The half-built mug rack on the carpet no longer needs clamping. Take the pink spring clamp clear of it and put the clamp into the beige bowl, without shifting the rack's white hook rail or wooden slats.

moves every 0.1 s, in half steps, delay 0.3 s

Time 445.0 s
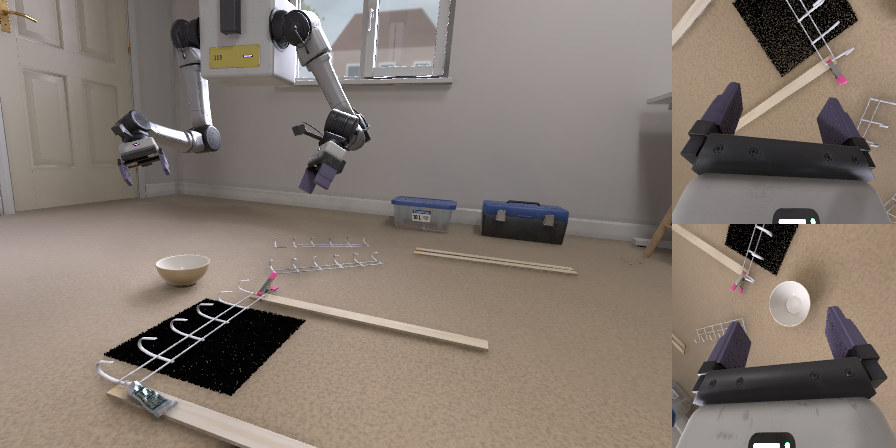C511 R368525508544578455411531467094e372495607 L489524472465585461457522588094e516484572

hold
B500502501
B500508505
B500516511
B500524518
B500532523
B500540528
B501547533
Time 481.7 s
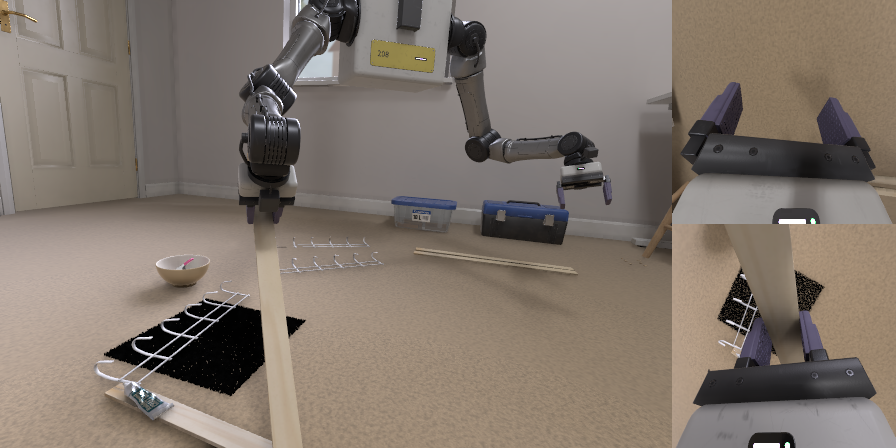C511 R469533420479576561595501532036e462470467 L676528496495585448413522545094e639488592

R501500506504498500500
hold
hold
R501500506
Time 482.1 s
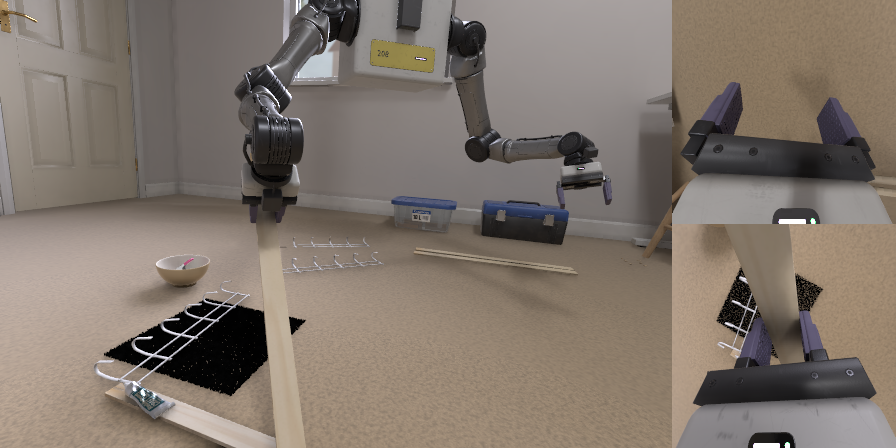C511 R470533422479576561595501532036e459470468 L676528496495585448413522545094e639488592

R503500510
R504500511
R504500511e493498499
R503500510e493496499
R502500508e496496498
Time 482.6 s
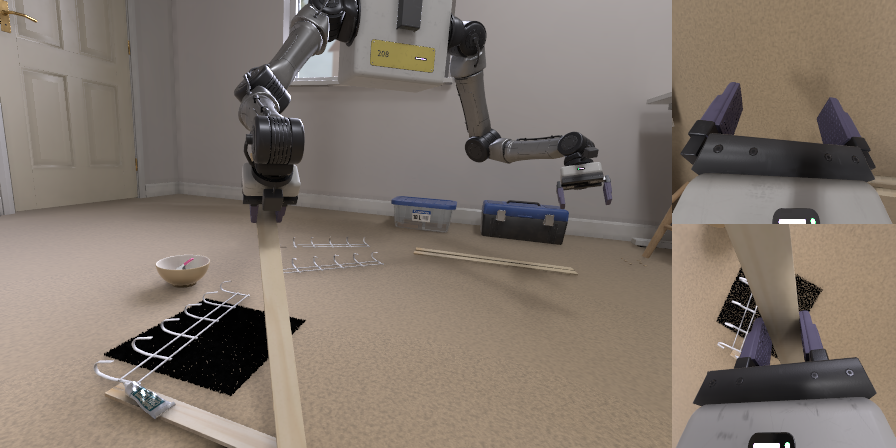C511 R470533422479576561595501532036e458471469 L676528496495585448413522545094e639488592

R501500506506498499500e503498498
hold
hold
hold
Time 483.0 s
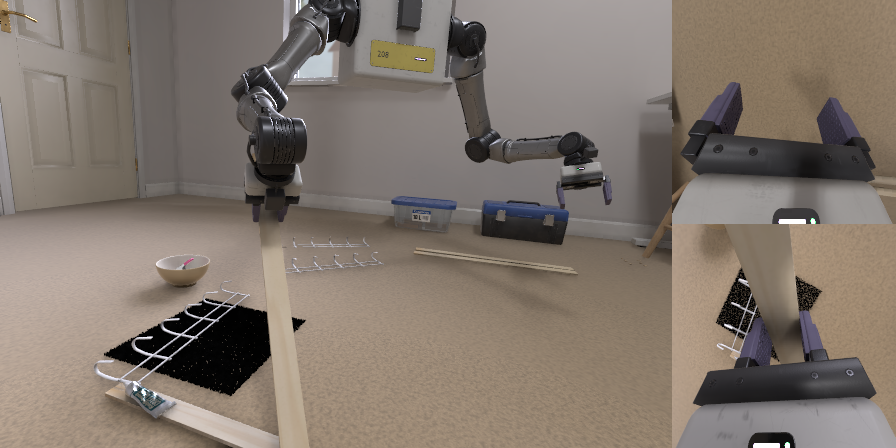C511 R470533424479576561595501532036e456471469 L676528496495585448413522545094e639488592

R504500507
R503500510
R504500511
R503500510
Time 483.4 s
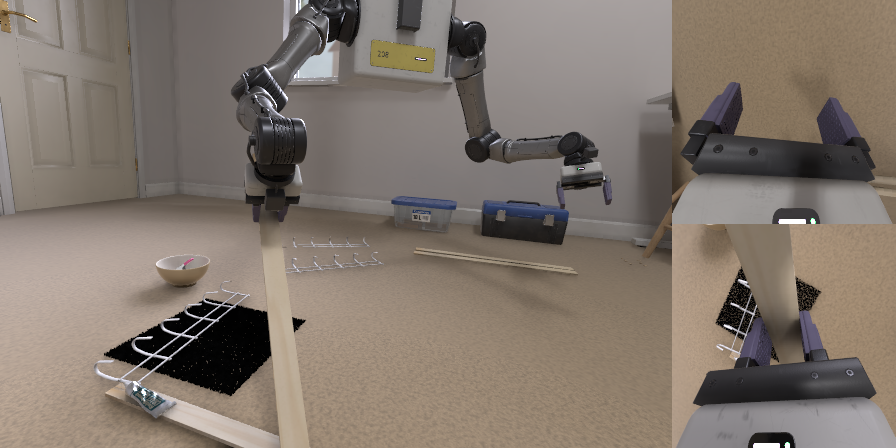C511 R471533424479576561595501532036e456471469 L676528496495585448413522545094e639488592

Re495492496
R500500500
R495494491
R495488487e500482484
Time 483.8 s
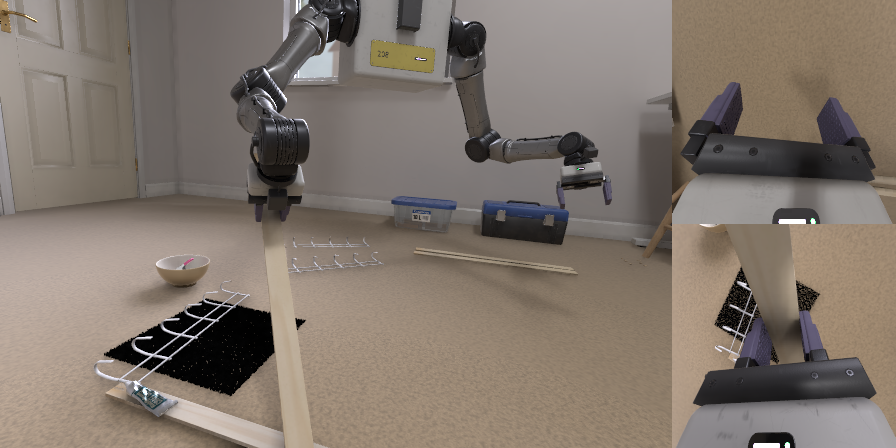C511 R471533426479576562595500532036e456471470 L676528496495585448413522545094e639488592

R495478487e488472484
R494470490e480472489
R496466493e475474493
R499468498e474476494
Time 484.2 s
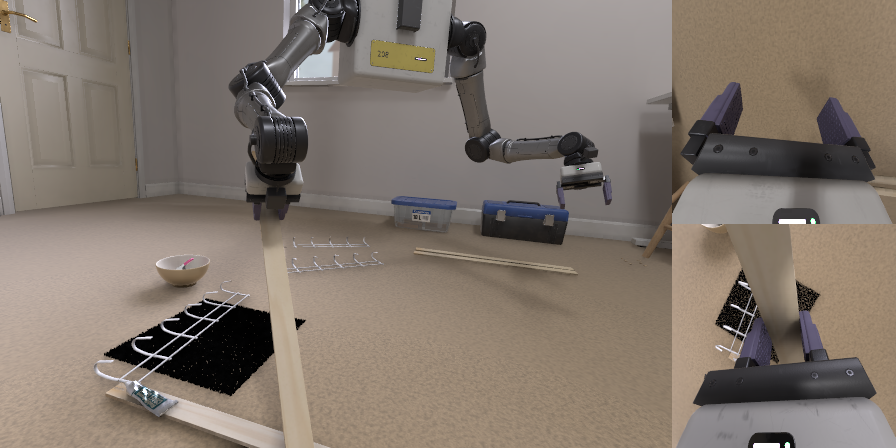C511 R471531424478575563594500533036e456469468 L676528496495585448413522545094e639488592

R500478500e482484496
hold
hold
hold
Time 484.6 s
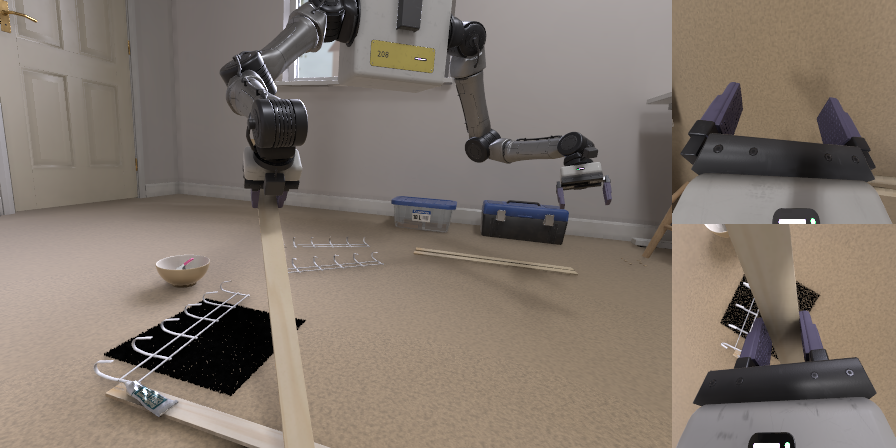C511 R470525423478575563594500533036e451464466 L676528496495585448413522545094e639488592

R501512513495500499500e484498512
R501526530489502497500e464496523
R498542549485502495500e447494532
R499552563483502494500e443498542
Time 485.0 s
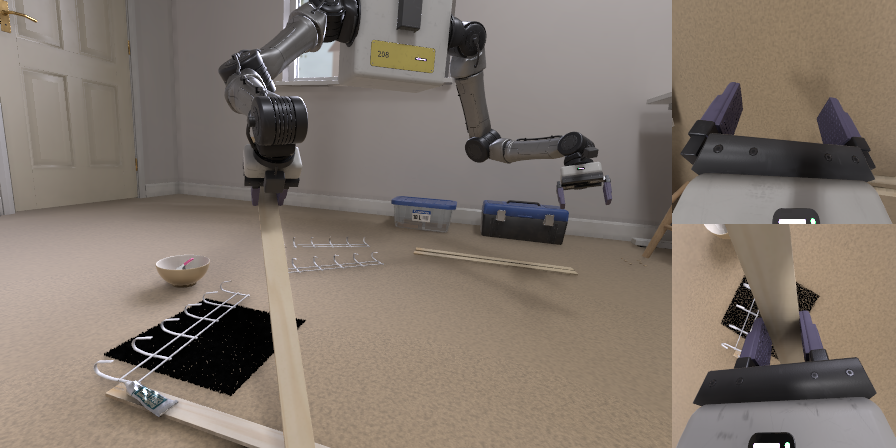C511 R470525424479576562595500533036e449463466 L676528496495585448413522545094e639488592

R500560569480500493500
R503566570480500493500
R506570568480500493500
R505572566480500493500
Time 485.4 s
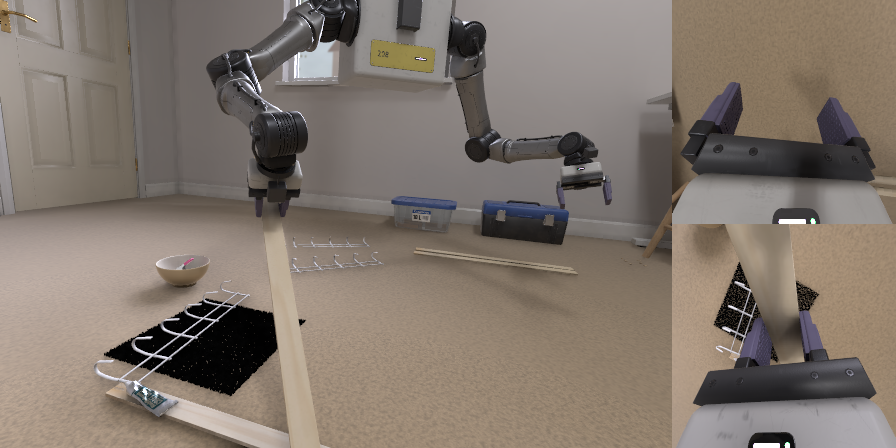C511 R470535435482583552595501532036e439463474 L676528496495585448413522545094e639488592

R506574563479500491500e477524557
R506576559479500491500
R507578556480500493500
R509580552480500493500
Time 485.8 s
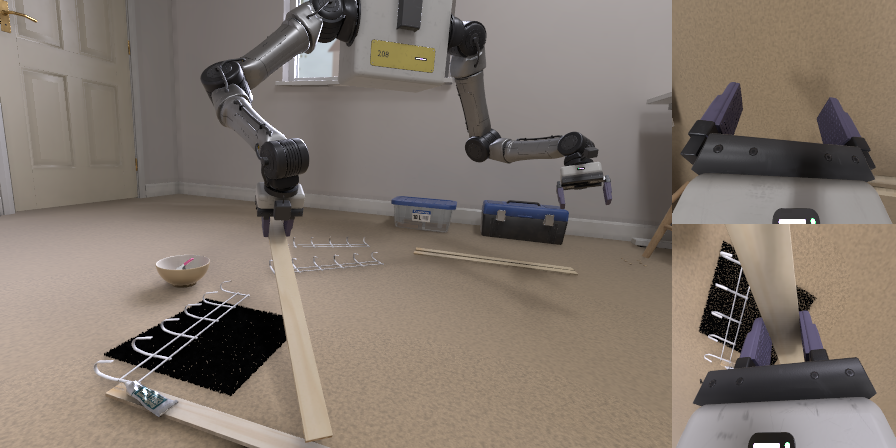C511 R471550449486591540595500532036e433467485 L676528496495585448413522545094e639488592

R508584546480500493500
R508586539481500495500
R504580532484500496500
R505572525485500495500
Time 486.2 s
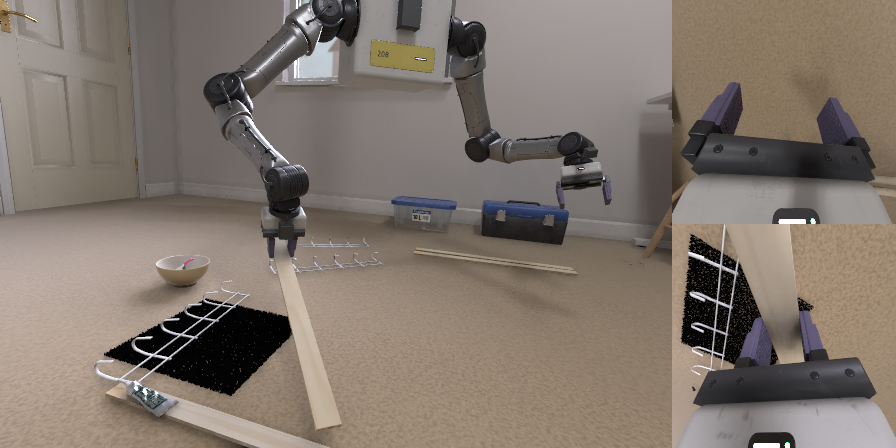C511 R473567460491596526595500532036e432472495 L676528496495585448413522545094e639488592

R501560513488500495500
R499550505492500498500
R498536501495500499500
R500524500
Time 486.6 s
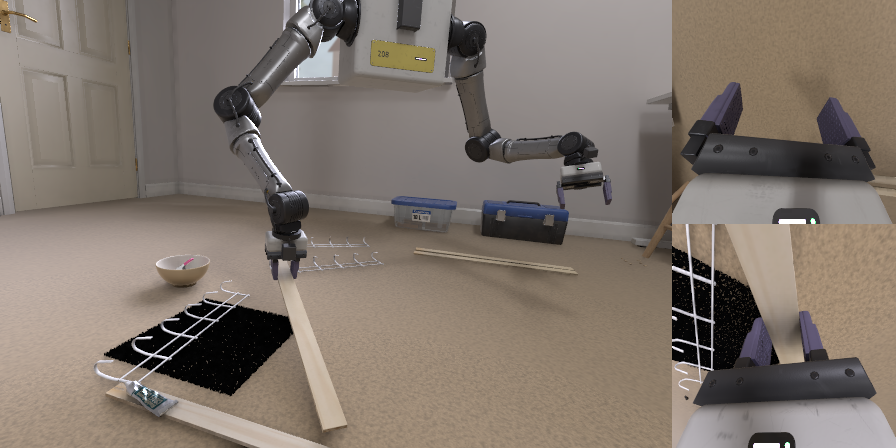C511 R473582465494598517595500532036e437479500 L676528497495585448413522545094e639488592

R500512500
hold
hold
hold
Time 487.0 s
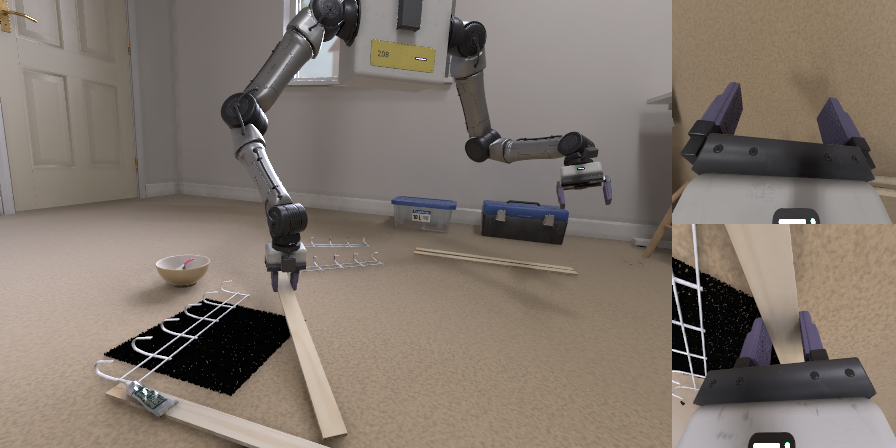C511 R473588465495599514595500532036e440481501 L676528496495585448413522545094e639488592

R497498495
R497498490
R495498487
R497500486
R496500489
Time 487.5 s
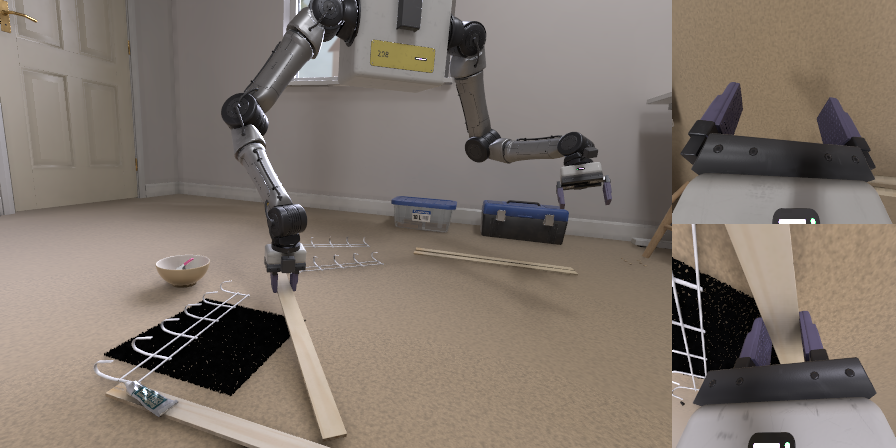C511 R473588465495599514595500532036e440481501 L676528496495585448413522545094e639488592

R497500490
R498500492
R498500492498502501500
hold
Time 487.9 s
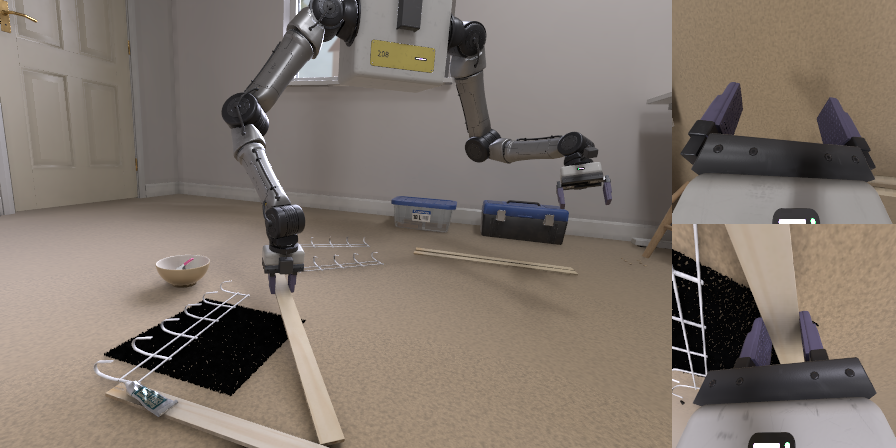C511 R472587462495599514595500532036e441481499 L676528496495585448413522545094e639488592

hold
hold
hold
R509500511499500498500
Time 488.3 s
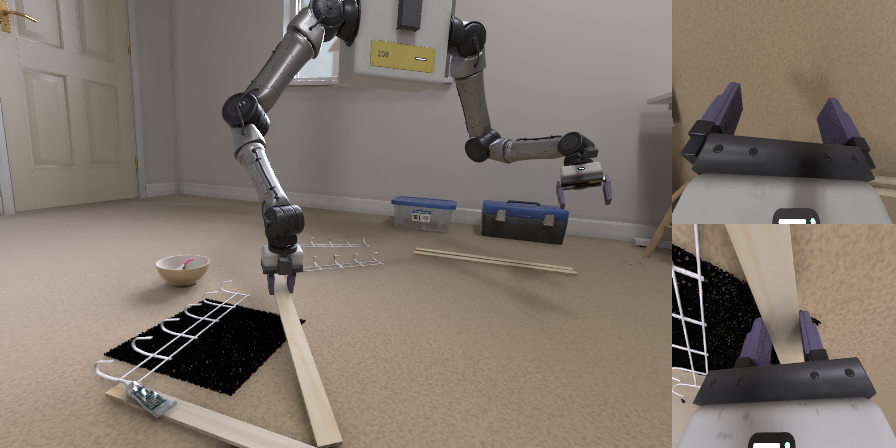C511 R472587461495599514595501532036e441481499 L676528496495585448413522545094e639488592

R516502521497498499500
R516504521496492498500
R513506511496484498500
R512506505496478498500
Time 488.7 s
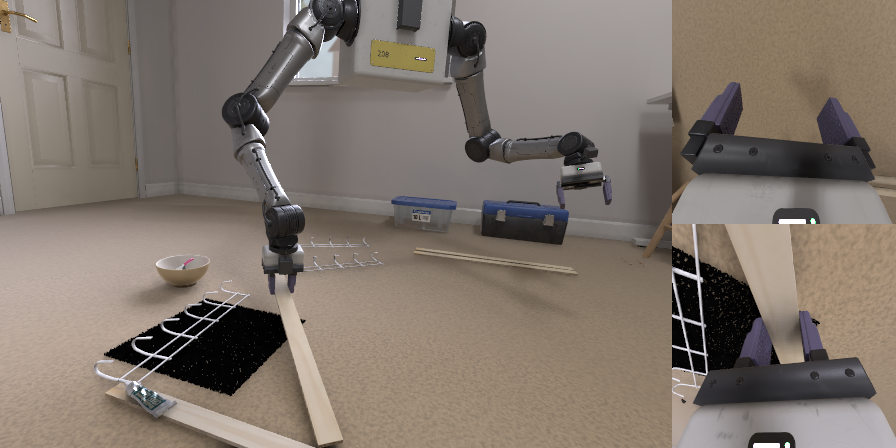C511 R472587462495599514595500532036e441481499 L676528496495585448413522545094e639488592

R514508501494474497500
R516510500494474497500
R517512502494474497500
R519512501494472497500
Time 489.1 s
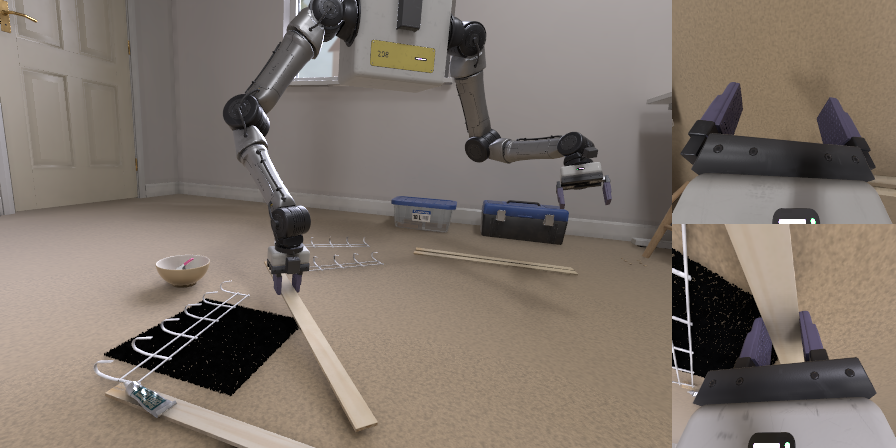C511 R476589465495599510589500545036e441482501 L676528496495585448413522545094e639488592

R518512504494472497500
R519510501494472497500
R518512504496474498500
R521512504496474498500
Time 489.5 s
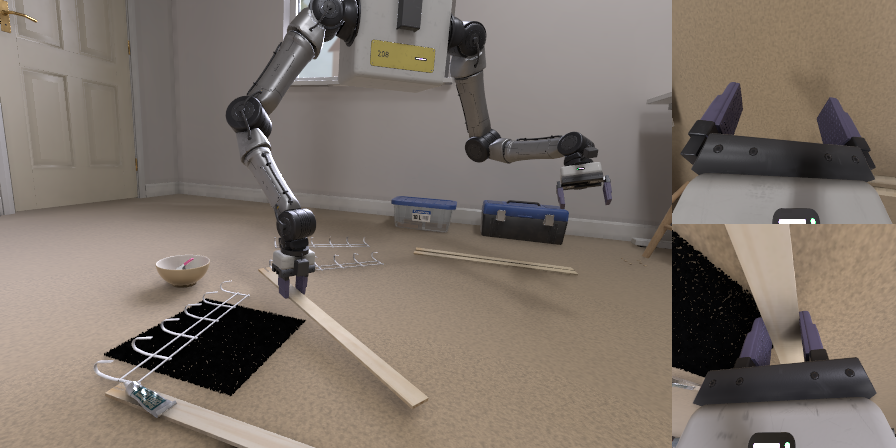C511 R479591465496600505580500560036e443483501 L676528496495585448413522545094e639488592

R523514508498472497500
R521514509499472498500
R521514509499472498500
R521514509497472499500
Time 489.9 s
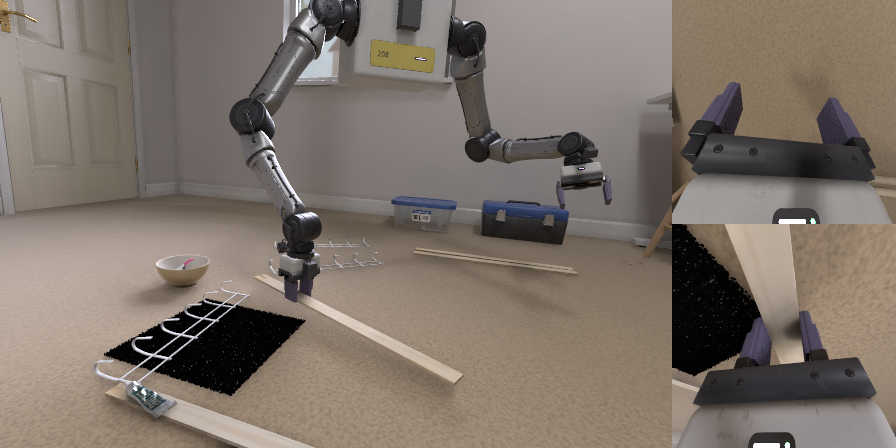C511 R484594466497600502565501576036e446485500 L676528496495585448413522545094e639488592

R521514509496472498500
R518514508499476498500
R516512507499478498500
R512508505499482498500
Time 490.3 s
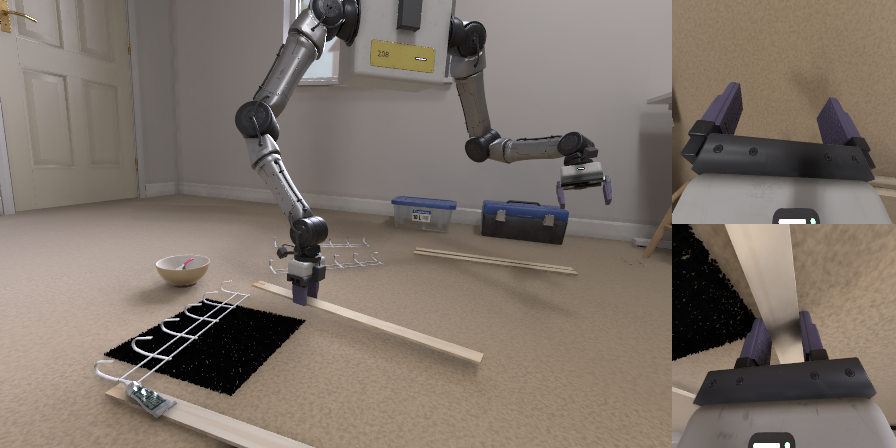C511 R487597468498600500550501586036e449486499 L676528496495585448413522545094e639488592

R506508503499484498500
R506514503
R508518502
R508514502
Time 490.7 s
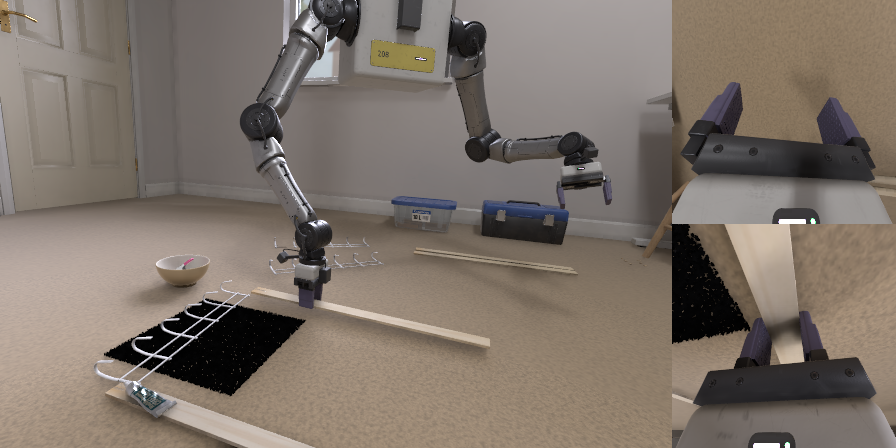C511 R490599469499600499537501593036e452487499 L676528496495585448413522545094e639488592

hold
hold
hold
hold
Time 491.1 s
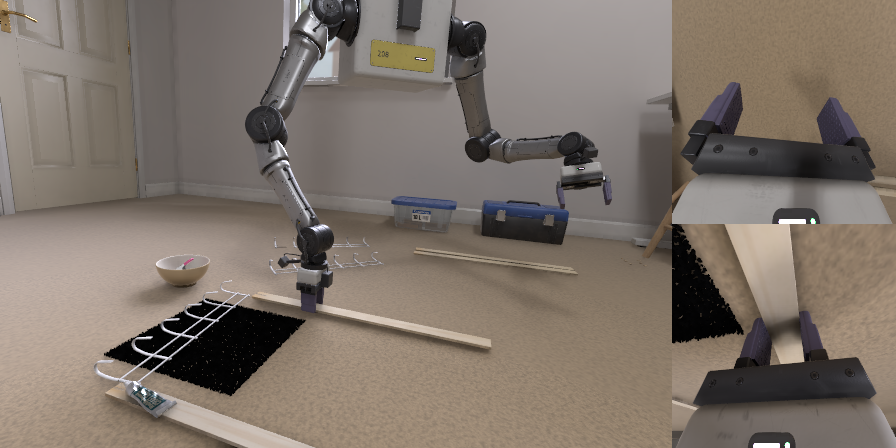C511 R492602470499600499535501594036e455489499 L676528496495585448413522545094e639488592

hold
R496500500499498498500
R490502499
R490504499
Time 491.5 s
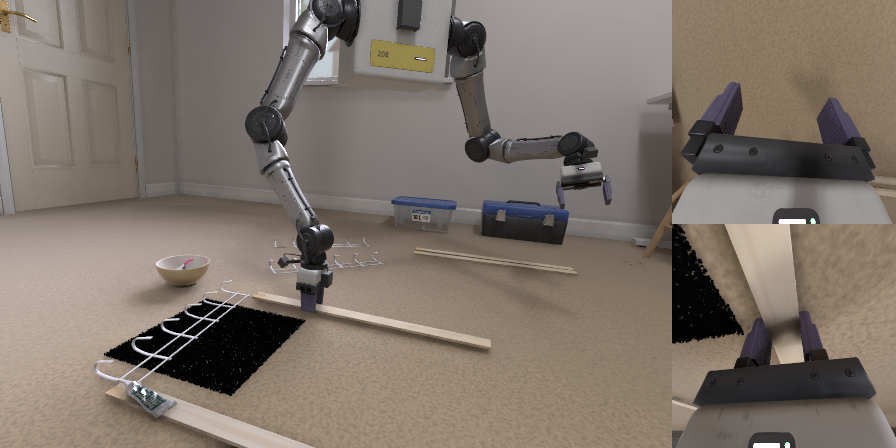C511 R491602470499600499535501594036e455489499 L676528496495585448413522545094e639488592

R495506499
R500506500
R502504499500500500520
R503502501
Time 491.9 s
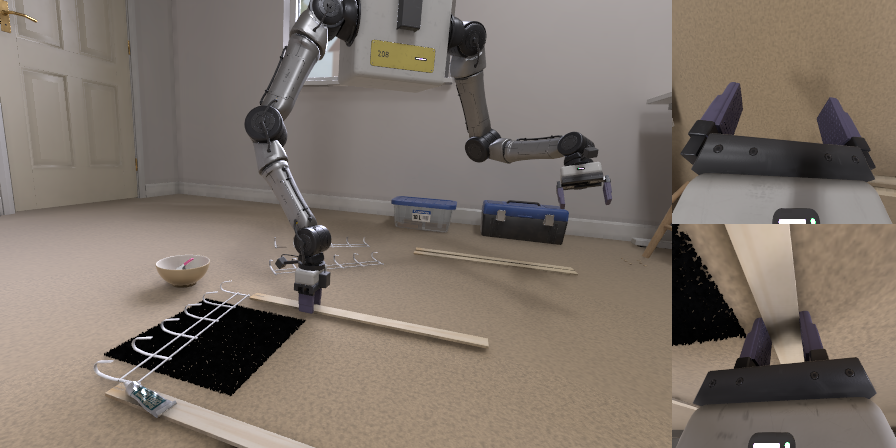C511 R490603470499600499534501594036e455488499 L676528496495585448413522545094e639488592

hold
hold
hold
hold
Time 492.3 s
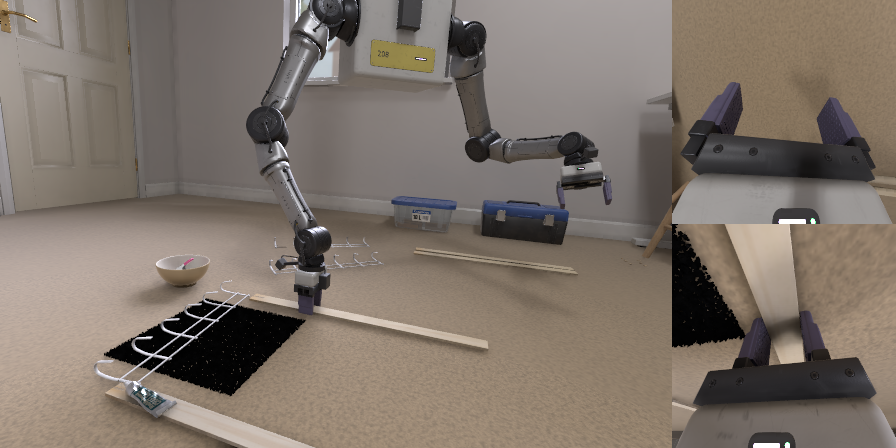C511 R490603470499600499534501594043e456489499 L676528496495585448413522545094e639488592

hold
hold
R498478501e477486492
R497456502e454476492
R486442499500506500500
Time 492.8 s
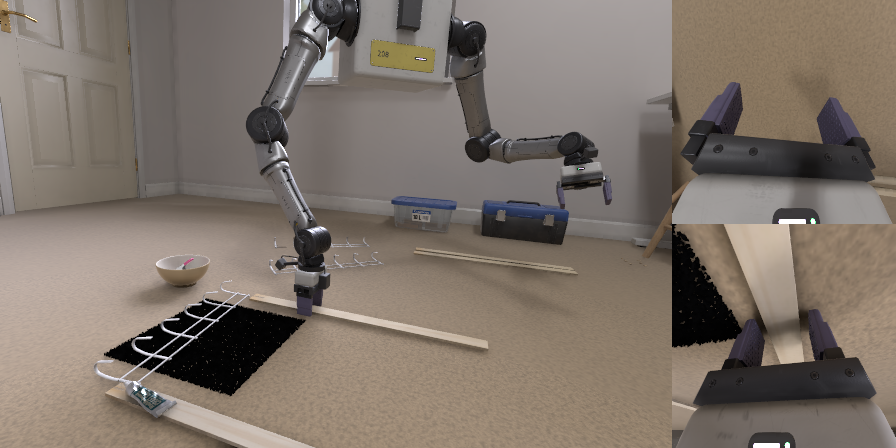C511 R490603470499600499534501594056e456489499 L676528496495585448413522545094e639488592

R473444501500514500500
R465452504500526500500
R460466507502534499500
R457476509502538499500
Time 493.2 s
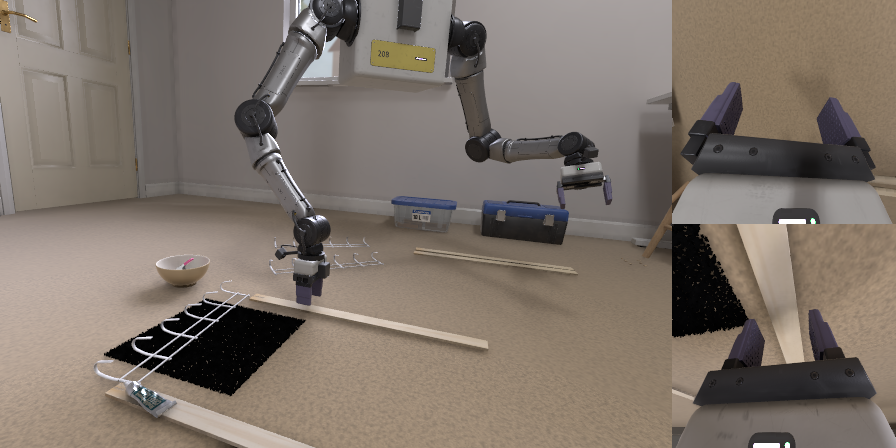C511 R488593470499600499538501592056e445483498 L676528496495585448413522545094e639488592

R454480508500538500500
R453484506500538500500
R451490507500538500500
R451494507500538500500
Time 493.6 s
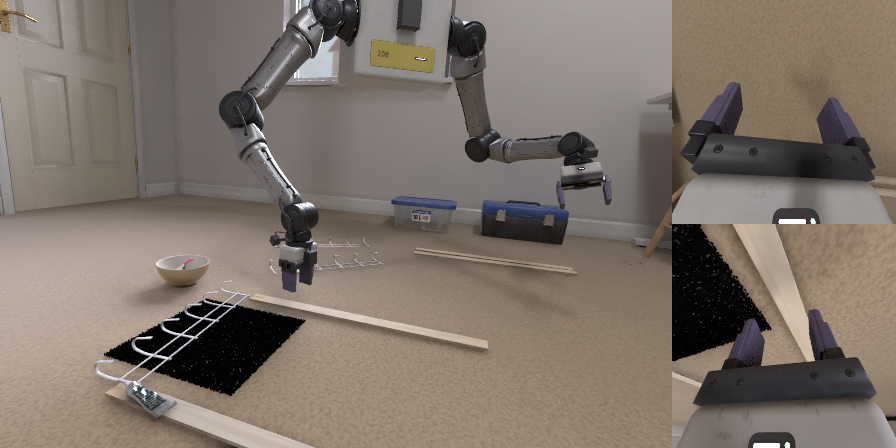C511 R480588471500600500557501582056e438480501 L676528496495585448413522545094e639488592

R454496508500538500500
R454498508500538500500
R454498508500538500500
R453498506500538500500
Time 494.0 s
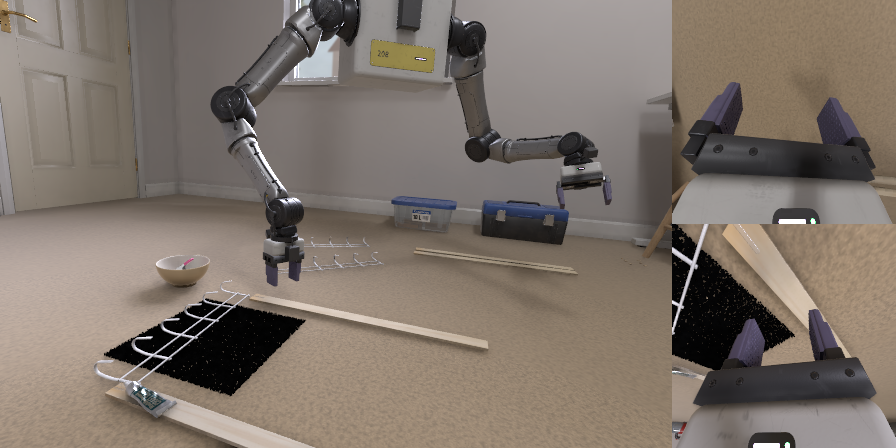C511 R470586472499600500577501564056e431476505 L676528496495585448413522545094e639488592

R451498507500538500500
R451498507500538500500
R452498509500536500500
R454500508500536500500
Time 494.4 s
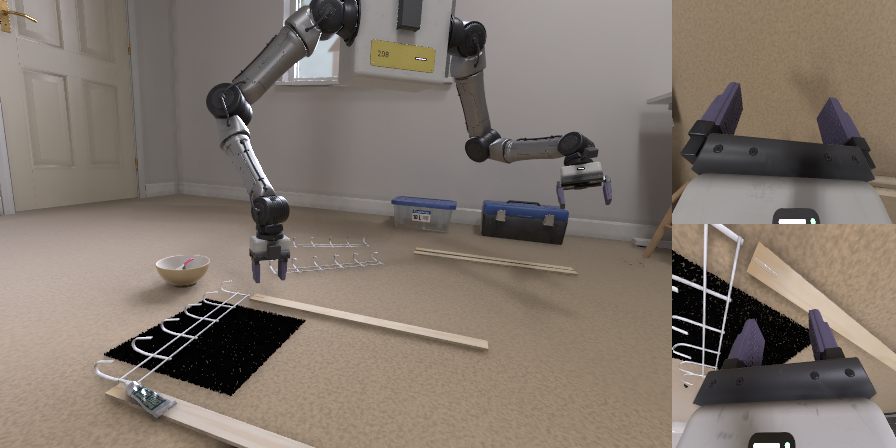C511 R461585474499600500591501540056e427474509 L676528496495585448413522545094e639488592

R453502506500538500500
R456506507500538500500
R457512506500536500500
R460520507500532500500
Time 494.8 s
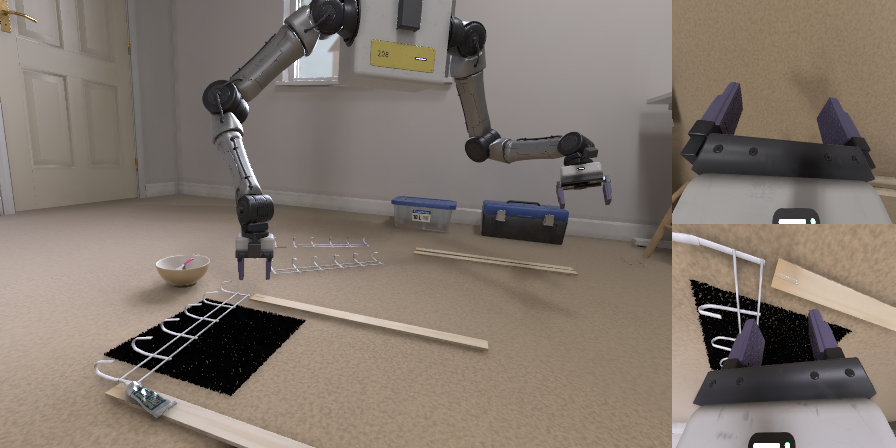C511 R451585475500600500599500515056e424472512 L676528496495585448413522545094e639488592

R462526506500528500500
R469528506500524500500
R477524504500518500500
R489514501500510500500
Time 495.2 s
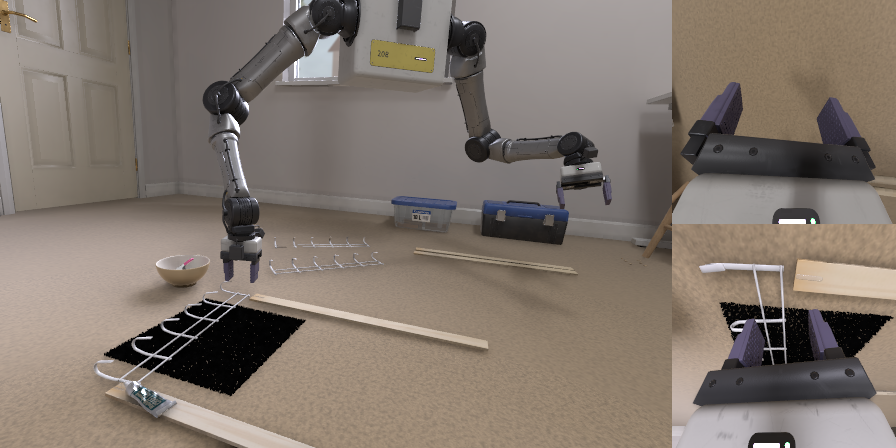C511 R441589477500600500599500488056e424473515 L676528496495585448413522545094e639488592

hold
hold
hold
R500522496500500500492
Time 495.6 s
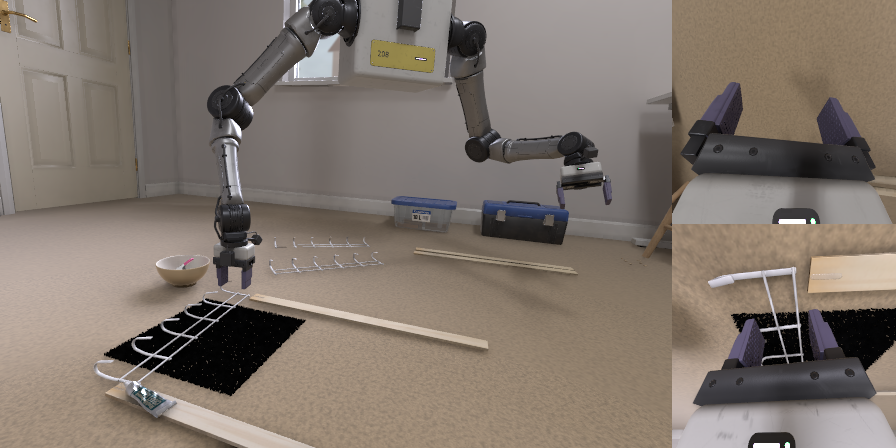C511 R438592477500600500598500480056e426475515 L676528496495585448413522545094e639488592

R499542494
R501548495
R502540496
R502532499
R497522499
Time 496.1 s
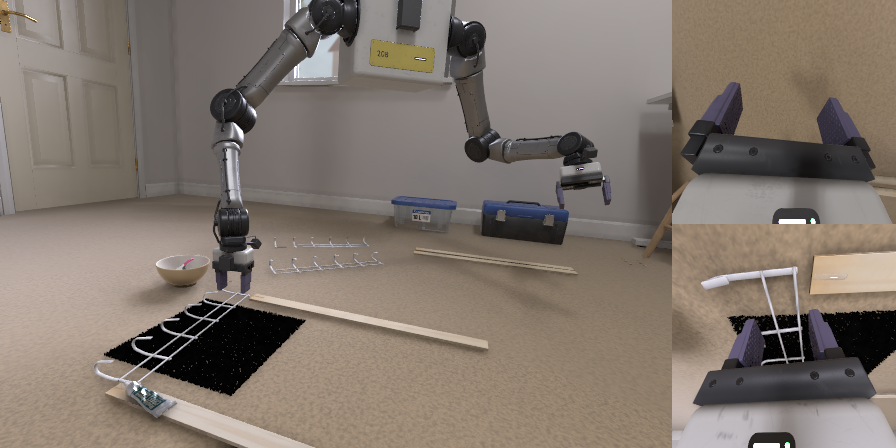C511 R438597476500600500598500479050e432480513 L676528496495585448413522545094e639488592

R496510500498500501500
hold
hold
R500500500500500500460
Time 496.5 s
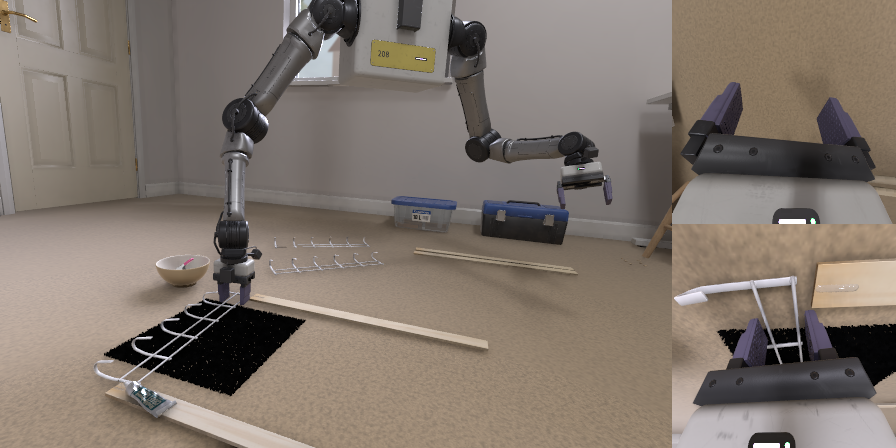C511 R438603476500600500598500480048e438483512 L676528496495585448413522545094e639488592

R500500500500500500460
R502500499500500500460
R500500500500500500460
R500500500500500500462
